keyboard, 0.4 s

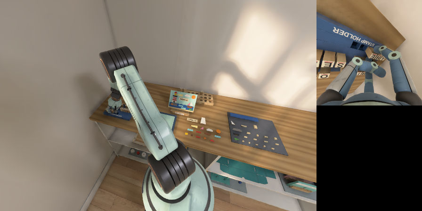R -352 676 605, -41 91 7, -88 -41 22, 30, tips 0 28 103, 19 10 150, -17 8 150. Base. Head -73 46. Camera 728, 0 72 70, 100 0 0

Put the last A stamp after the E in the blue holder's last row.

> r1 z6 index 2 2 -1 middle -4 2 -3
